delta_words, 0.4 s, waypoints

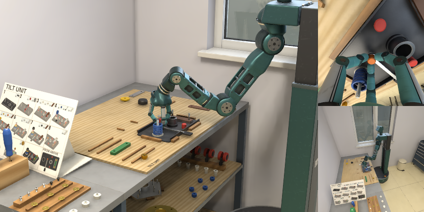R 9 804 2091, 0 100 -1, 95 0 -30, 19, tips 0 -16 151, 16 9 151, -16 9 152. Base. Camera 1629, 0 33 95, 100 0 0

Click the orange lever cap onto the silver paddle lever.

R down 1 open 12t500493500i505503501m496502500 B500500500
